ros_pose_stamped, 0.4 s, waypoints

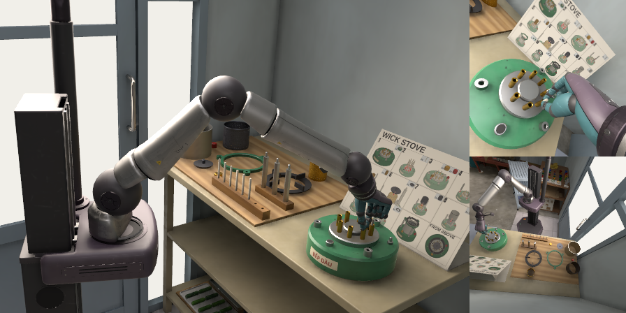R 703 -48 130, 5 3 -100, 85 52 6, 0, tips 16 40 124, 16 56 125, 6 45 63, -11 43 56, -22 42 51. Base. Camera 64 -1126 776, 22 90 -37, 97 -22 6
pose: {position: {x: 0.7027, y: -0.0482, z: 0.1298}, orientation: {x: 0.487, y: 0.873, z: 0.025, w: 0.016}}
gripper: {position: 0.0000}
thumb: {thumb_x: 0.0161, thumb_y: 0.0400, thumb_z: 0.1241}
index: {index_x: 0.0165, index_y: 0.0564, index_z: 0.1252}
middle: {middle_x: 0.0061, middle_y: 0.0453, middle_z: 0.0626}
ring: {ring_x: -0.0106, ring_y: 0.0427, ring_z: 0.0562}
little: {little_x: -0.0223, little_y: 0.0422, little_z: 0.0510}
base: {forward: 0.0000, left: 0.0000, turn_left: 0.000}

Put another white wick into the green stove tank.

pose: {position: {x: 0.7029, y: -0.0480, z: 0.1321}, orientation: {x: 0.482, y: 0.876, z: 0.026, w: 0.012}}
gripper: {position: 0.0033}
thumb: {thumb_x: 0.0159, thumb_y: 0.0326, thumb_z: 0.1243}
index: {index_x: 0.0155, index_y: 0.0626, index_z: 0.1255}
middle: {middle_x: 0.0060, middle_y: 0.0453, middle_z: 0.0635}
ring: {ring_x: -0.0107, ring_y: 0.0424, ring_z: 0.0571}
little: {little_x: -0.0219, little_y: 0.0422, little_z: 0.0510}
